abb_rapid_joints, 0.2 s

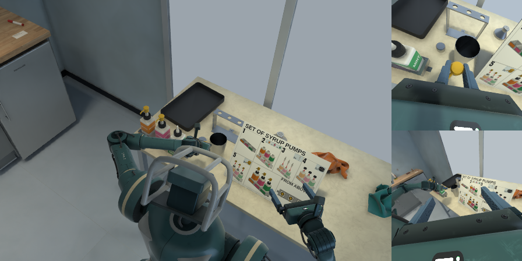R joints 30 56 32 143 -75 78 16, 320 -211 444, 64 73 -23, 75 -67 -3, 110. L joints 70 61 -74 127 -144 80 74, 505 250 184, 73 10 -68, 13 -99 -1, 28. Torso joints 381. Base. Camera -378 -313 1420, 55 39 -74, 58 -81 1
T_ROB_R: MoveAbsJ [29.7,56.0,32.0,142.6,-75.5,77.6,16.4], vmax, fine, tool0;
T_ROB_R: g_MoveTo 110.0;
T_ROB_L: MoveAbsJ [70.5,61.1,-74.5,127.4,-143.6,80.5,74.5], vmax, fine, tool0;
T_ROB_L: g_MoveTo 27.9;
Set_torso [381.3];
Set_base [0.0,0.0,0.0];

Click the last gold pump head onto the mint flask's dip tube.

T_ROB_L: MoveAbsJ [72.1,65.3,-71.5,125.8,-140.3,83.4,74.3], vmax, fine, tool0;
T_ROB_L: g_MoveTo 18.9;
Set_base [0.1,0.0,0.0];
